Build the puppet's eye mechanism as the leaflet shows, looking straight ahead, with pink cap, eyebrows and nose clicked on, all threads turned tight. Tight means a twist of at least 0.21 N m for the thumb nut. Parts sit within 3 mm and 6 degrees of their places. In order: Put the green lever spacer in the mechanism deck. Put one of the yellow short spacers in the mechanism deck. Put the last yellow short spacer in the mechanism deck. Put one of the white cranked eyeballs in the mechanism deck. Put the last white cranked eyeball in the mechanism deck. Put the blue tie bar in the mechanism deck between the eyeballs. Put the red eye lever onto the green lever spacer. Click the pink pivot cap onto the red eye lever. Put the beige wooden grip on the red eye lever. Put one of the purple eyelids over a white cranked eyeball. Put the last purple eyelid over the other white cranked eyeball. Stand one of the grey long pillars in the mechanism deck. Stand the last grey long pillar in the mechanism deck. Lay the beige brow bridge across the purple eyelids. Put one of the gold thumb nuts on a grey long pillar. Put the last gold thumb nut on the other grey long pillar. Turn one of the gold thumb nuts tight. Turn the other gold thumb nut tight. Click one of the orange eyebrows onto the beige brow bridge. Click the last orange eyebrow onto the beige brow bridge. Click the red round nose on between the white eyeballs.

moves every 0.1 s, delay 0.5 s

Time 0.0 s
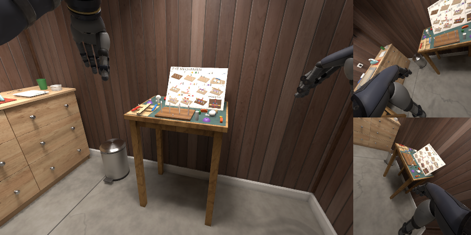C524 R587525342500600500462500593096t515488623i521606624m504606625r487607622l472604602e622532269 L449512359500600500538500407096t515512623i521394624m504394625r487393622l472396602e433509275 E478523

hold
R500499500 L500499500
R500495500e500496500 L500495500e500496500
R500491500e500491500 L500491500e499491500
R499486499e500487500 L499487499e498486500
R499483499e500483500 L499483499e499483500
R500479500e500479500 L500478500e503479500
R500475500e499475499 L500475500e507477500
R500474500e498474499 L500475500e508477500
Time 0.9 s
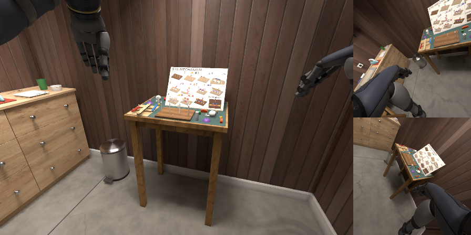C524 R587525342500600500462500593096t515488623i521606624m504606625r487607622l472604602e622532269 L449512359500600500538500407096t515512623i521394624m504394625r487393622l472396602e434510274 E478523

R500476500e499476499 L500476500e506478500
R500478500e500479500 L500478500e501479500
R500480500e501480500 L500479500e498479500
R500479499e501480500 L499479500e498479500
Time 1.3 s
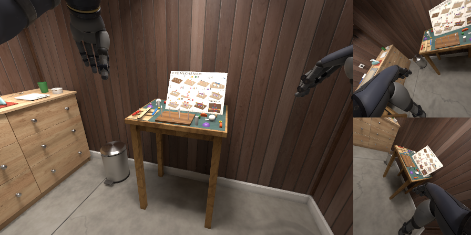C524 R587524342500600500462500593096t515488623i521606624m504606625r487607622l472604602e622532269 L449511359500600500538500407096t515512623i521394624m504394625r487393622l472396602e434510274 E478523

R500478499e500479500 L499478500e500478500
R500478500e500478500 L500478499e501478500
R500479500e500479500 L500479500e499479500
R500479500e500479500 L500479500e499479500
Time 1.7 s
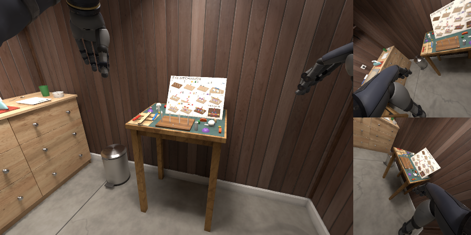C524 R587523342500600500462500593096t515488623i521606624m504606625r487607622l472604602e622531269 L449510359500600500538500407096t515512623i521394624m504394625r487393622l472396602e437510274 E478523

R499480500e500480500 L500480500e498479500
R499479500e500479500 L500479500e501479500
R500479499e500480500 L500479500e500479500
R500478499e500479500 L500478499e500479500
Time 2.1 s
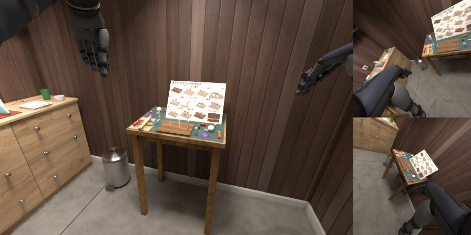C524 R587523342500600500462500593096t515488623i521606624m504606625r487607622l472604602e622530269 L449510359500600500538500407096t515512623i521394624m504394625r487393622l472396602e436508274 E478523

R500480500e500480500 L500479499e498480500
R500479500e500479500 L500480500e499479500
R500479500e500479500 L499480500e500479500
R500479500e500479500 L499479500e501479500
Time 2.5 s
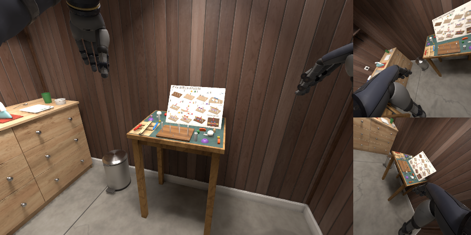C524 R586523342500600500462500593096t515488623i521606624m504606625r487607622l472604602e622530269 L449510359500600500538500407096t515512623i521394624m504394625r487393622l472396602e436508274 E478523

R499480500e500480500 L500479500e500480500
R499479499e500480500 L500479500e500479500
R500479499e500480500 L500479500e500479500
R500478500e500479500 L500478500e500479500
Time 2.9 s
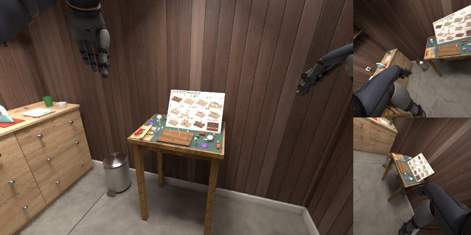C524 R587523342500600500462500593096t515488623i521606624m504606625r487607622l472604602e622530269 L449510359500600500538500407096t515512623i521394624m504394625r487393622l472396602e436508274 E478523

R500478500e500479500 L500479499e499479500
R500480500e500480500 L499480500e498480500
R500482500e501482501 L499482500e495480500
R499485500e502486502 L500485500e490481501
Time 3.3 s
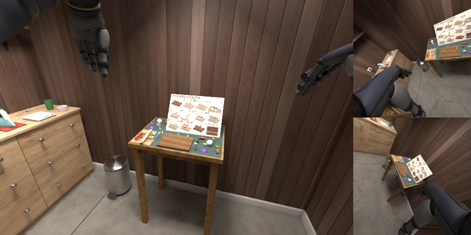C524 R586523342500600500462500593096t515488623i521606624m504606625r487607622l472604602e622531269 L449510359500600500538500407096t515512623i521394624m504394625r487393622l472396602e436510274 E478523

R499489500e502490501 L500489500e492487501
R500494500 L500494500e497493500
hold
R500499500
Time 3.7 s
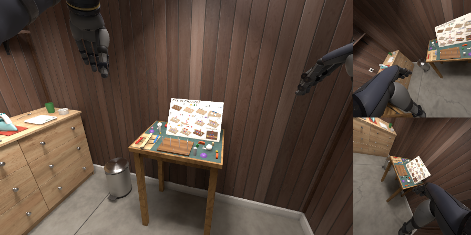C524 R587524342500600500462500593096t515488623i521606624m504606625r487607622l472604602e622531269 L449510359500600500538500407096t515512623i521394624m504394625r487393622l472396602e436510274 E478523

hold
hold
hold
B502500500
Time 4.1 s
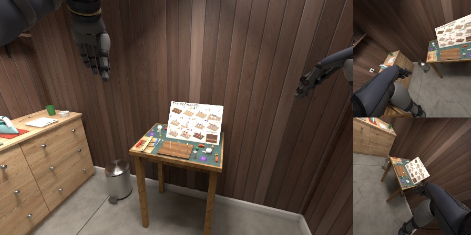C524 R587525342500600500462500593096t515488623i521606624m504606625r487607622l472604602e623532269 L449512359500600500538500407096t515512623i521394624m504394625r487393622l472396602e433509275 E478523

B508500500
B518500501
L498501503 B529500501
B539500501
B548500502
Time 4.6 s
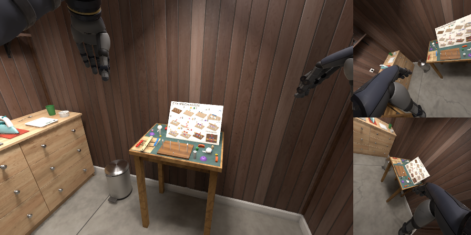C524 R586525342500600500462500593096t515488623i521606624m504606625r487607622l472604602e622532269 L449512359500600500538500407096t515512623i521394624m504394625r487393622l472396602e433509274 E478523

B555500502
B561500502
B565500502
B567500503
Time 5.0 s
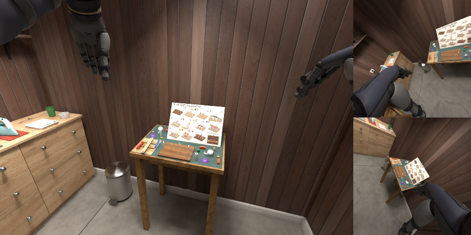C524 R586525342500600501462499593096t515488623i521606624m504606625r487607622l472604602e622532271 L449511359500600501538501407096t515512623i521394624m504394625r487393622l472396602e432509276 E478523

B568500503
B567500503
B563500503
B558500502
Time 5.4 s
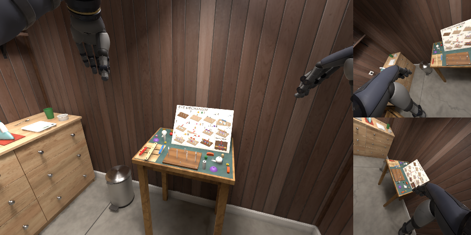C524 R586525342500600500462500593096t515488623i521606624m504606625r487607622l472604602e622532270 L449512359500600500538500407096t515512623i521394624m504394625r487393622l472396602e433509275 E478523

B552500502
B545500502
B535500501
B525500501
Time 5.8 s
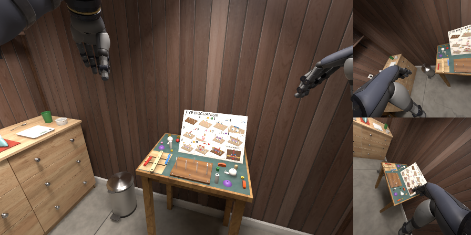C524 R586525342500600500462500593096t515488623i521606624m504606625r487607622l472604602e622532269 L449512359500600500538500407096t515512623i521394624m504394625r487393622l472396602e433509274 E478523

B515500500
B507500498
B507500491
B516500481
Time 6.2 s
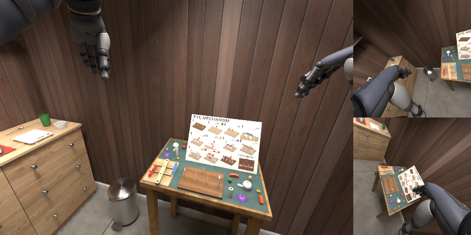C524 R586525342500600500462500593096t515488623i521606624m504606625r487607622l472604602e623532269 L449512359500600500538500407096t515512623i521394624m504394625r487393622l472396602e434509274 E478523

R501500501 B528499469
L499503508 B539499458
R499503508 B547498450
B554497442
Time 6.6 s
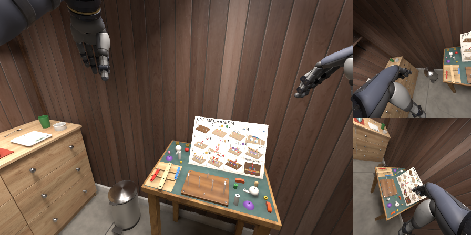C524 R586525342500600500462500593096t515488623i521606624m504606625r487607622l472604602e623532269 L449512359500600500538500407096t515512623i521394624m504394625r487393622l472396602e434509275 E478523

L502500500 B560497435
L504499498 B564496432
B567496428
R501501501 B568495426
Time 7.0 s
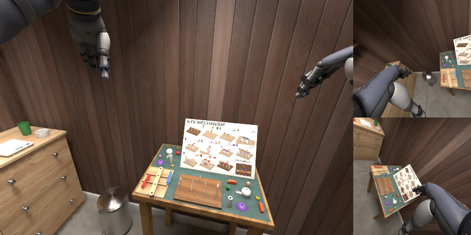C524 R587525342500600500462500593096t515488623i521606624m504606625r487607622l472604602e623532270 L449512359500600500538500407096t515512623i521394624m504394625r487393622l472396602e434509279 E478523

B568495428
B565496431
R502500499 B561496436
R501499498 B556497440
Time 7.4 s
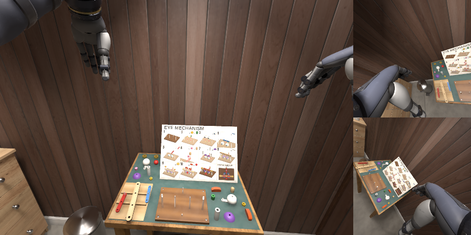C524 R587525342500600500462500593096t515488623i521606624m504606625r487607622l472604602e623532270 L450512359500600500538500407096t515512623i521394624m504394625r487393622l472396602e434509280 E478523

B549497448
B541498457
B531498467
R500499497 L499498496 B521499478
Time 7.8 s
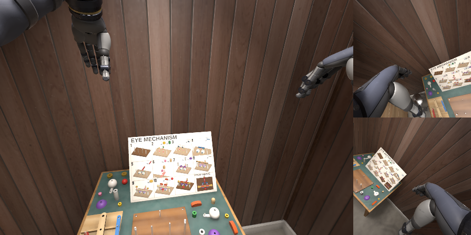C524 R587525341500600500462500593096t515488623i521606624m504606625r487607622l472604602e623532268 L450512359500600500538500407096t515512623i521394624m504394625r487393622l472396602e435509278 E478523

R499498496 L499498495 B511499489
R498498496
hold
hold
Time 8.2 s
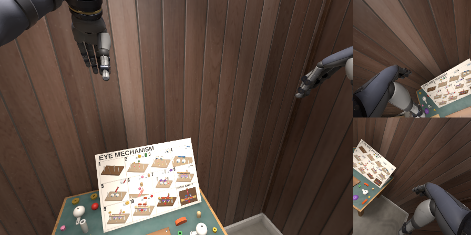C524 R587525341500600500462500593096t515488623i521606624m504606625r487607622l472604602e623532268 L450512359500600500538500407096t515512623i521394624m504394625r487393622l472396602e434509274 E478523

L500500500
hold
hold
hold
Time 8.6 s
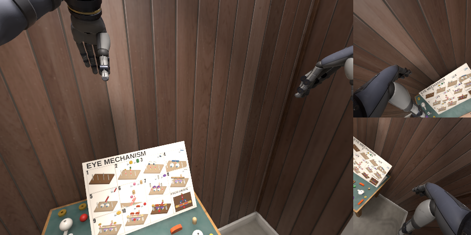C524 R586525342500600500462500593096t515488623i521606624m504606625r487607622l472604602e622532269 L449512359500600500538500407096t515512623i521394624m504394625r487393622l472396602e433509274 E478523

hold
B500500500
Lr500502501
Li501500500m501500500r500525500l501510505
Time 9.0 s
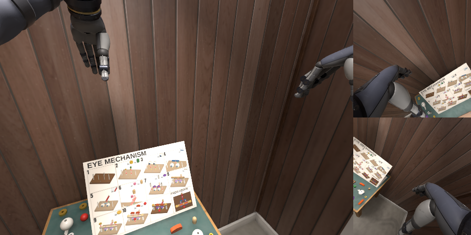C524 R586525342500600500462500593096t515488623i521606624m504606625r487607622l472604602e622532269 L449512359500600500538500407096t515512623i521394624m504394625r487393622l472396602e433509274 E478523

Li502500500m502500500r501555484l504540505
Li502500500r502559458l507562483
Lr502537446l506551456
Lr501512463l503523457
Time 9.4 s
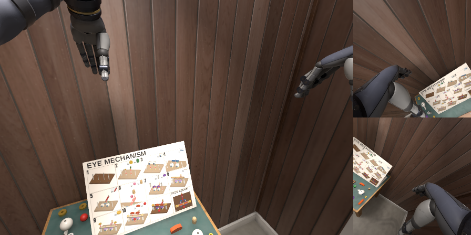C524 R586525342500600500462500593096t515488623i521606624m504606625r487607622l472604602e622532270 L449512359500600500538500407096t515512623i521394624m504394625r487393622l472396602e433509275 E478523

Lr501501485l500502474
Lr501500496l500500494
Lr500500498l501500498
Rr500498500 Lr500500499l501500498
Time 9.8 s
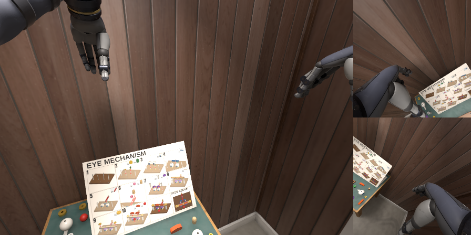C524 R586525342500600500462500593096t515488623i521606624m504606625r487607622l472604602e622532269 L449512359500600500538500407096t515512623i523395624m506394625r488448604l476438606e433509274 E478523

Ri501500500m501500500r500475500l501490505
Ri502500500m502500500r501445484l504460505
Ri502500500r502441458l507438483
Rr502463446l506449456
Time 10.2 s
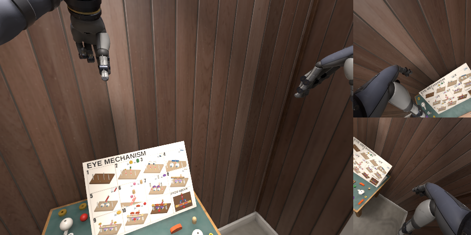C524 R586525342500600500462500593096t515488623i521606624m504606625r487607622l472604602e622532269 L449512359500600500538500407096t515512623i523394624m506394625r490460567l479462562e433509274 E478523

Rr501488463l503477457
Rl500498474
Rr500501497l500500494
R498502499500499500500t500505501i500492501m500495500r501500498l500501496 L499502498t500495501i501508501m500505500
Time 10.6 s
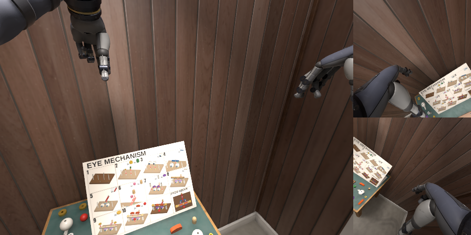C524 R586525342500600500462500593096t515488623i523605624m505606625r488563614l474576610e622532269 L449512359500600500538500407096t515512623i523394624m506394625r490460566l479461560e433509274 E478523

R492511498500496500500t500512501i500485501m500488500 L495510492500503500500t500488501i501515501m500512500e470501495
R485521497500493500500t500512501i501486501m500488500 L491520486500506500500t500488501i500514501m500512500e450505490
R478530496500491500500t500513500i501489500m500488500 L486529479500508500500t500487500i500511500m500512500e440511488
R474535495500489500500t500512500i500489500m500488500e504540520 L484534475500509499500t500488500i500511500m500512500e440518486
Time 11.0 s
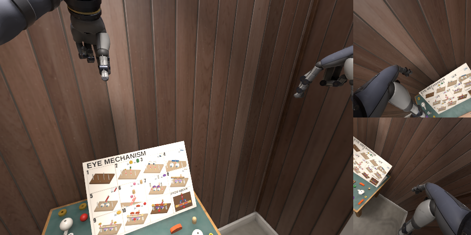C524 R586525342500600500462500593096t515488623i523606624m506606625r490540567l478539562e622532269 L449512359500600500538500407096t515512623i523394624m506394625r490460566l479461560e433509274 E478523

R474535495500488500500t500513500i500489500m501488500e503530509 L485535474500510499500t500487500i500510500m500512500e446520485
R476534495500489500500t500513500i500489500m501488500e505509488 L487533475499510500500t500487500i500511500m500512500
R477534493500489500500t500510500i500495500m500490500e505496478 L489532475499510500500t500490500i500505500m500510500
R475538492500488500500t500503500i500496500m500495500 L487535472499510500500t500497500i500505500m500505500
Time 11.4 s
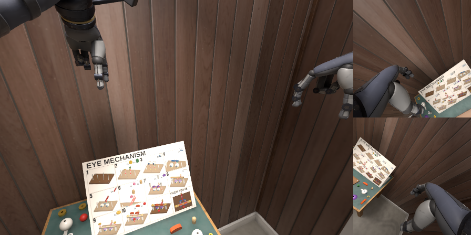C524 R582531341500600500456500590078t515500624i524590626m506594625r490540566l478539560e623537271 L447518354499600500532501405078t515500624i524410626m506406625r490460566l479461560e421510272 E478523

R472541493500487500500t500502500m500497500 L484539471500511500500t500498500m500503500e460533481
R470542494500486500500t500504499i500496499m500497499 L482541471500511500500t500496499i500504499m500503499
R470543495500486500500t501516497i499491498m500491498r500501498l501500498 L483541471499512499500t501483497i499509498m500509498r500500497l500500498
R471543494500486500500t500504500i500498500m500497500r499500500l501500500 L484541470499512500500t500499500i500499500m501500500r499500500l500499500
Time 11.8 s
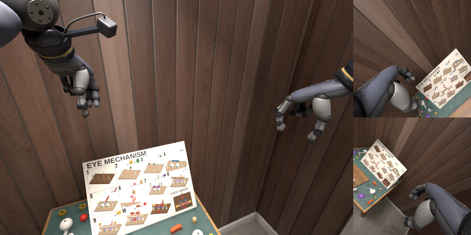C524 R571547339500600500441500581048t515515624i524577626m507579625r491540566l478539560e626548273 L441533344500600500519500402048t515485624i524423626m506421625r490460566l479461560e399518266 E478523

R471543493500486501500t500496501i500503501m500502501 L484540470500512500500t500504501r500500501
R471542493500486501500 L484540470500512500500m500496501l500500501
R471542494500486500500i500503500r500500501 L484541470499511500500
R470543494500486500500 L483541470499511500500e481526461
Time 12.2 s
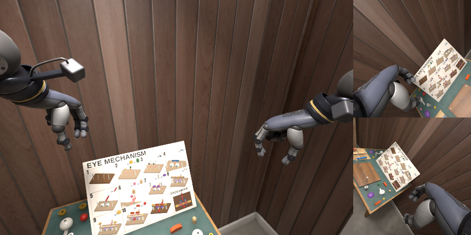C524 R559564336501600500426500568038t515520624i524573625m506574625r491540566l478539559e627548268 L434549332500600501503501400038t515480624i524427625m506426625r490460566l479461560e382531258 E478523

R470543494500487500500 L483541471499512500500e483524457
R471542494500487500500 L484541471500512500500e487522456
R471542494500486500500 L484541470500511500500e490520454
R472542494501486501500 L484541470499511499500e493516453
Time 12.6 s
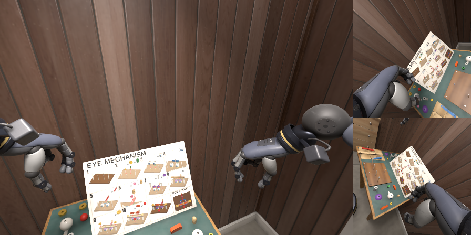C524 R545585333500600500412500548039t515520624i524574626m506574625r490540566l479539559e626550273 L426569317500600501483501401039t515480624i524426625m506426625r490460566l479461560e366548241 E478523

R473539494501487501500 L483541470499512499500
R478531495500490500500 L483540470500512500500
R484522496500493500500 L484540470500511500500
R492511498 L484540471500511500500
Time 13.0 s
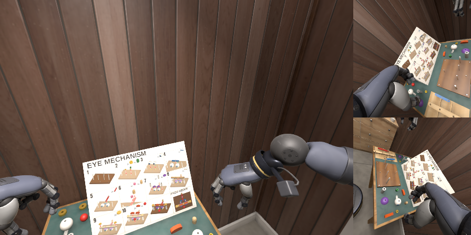C524 R532604331501600499404501529040t515520624i524574625m506574625r490540566l479539560e623557284 L419587304499600501466501406040t515480624i524426625m506426625r490460566l479461560e361558221 E478523

L486538472500511500500
R501500500 L488530478500509500500
L491521484500506500500
L495511492
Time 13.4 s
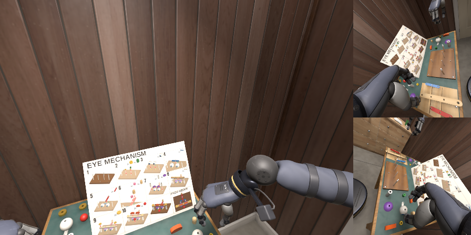C524 R523618328500600500401500514040t515520624i524574625m506574625r490540566l479539560e618566293 L412605291500600500451500413040t515480624i524426625m506426625r490460566l479461560e360562201 E478523

hold
hold
hold
hold
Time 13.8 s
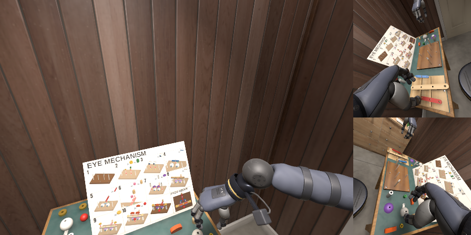C524 R522619328500600500401500514040t515520624i524574625m506574625r490540566l479539560e618566294 L407618282500600501440501420040t515480624i524426625m506426625r490460566l479461560e362563190 E478523

E502503
E516521
E539551
E562581
E575597
E571592
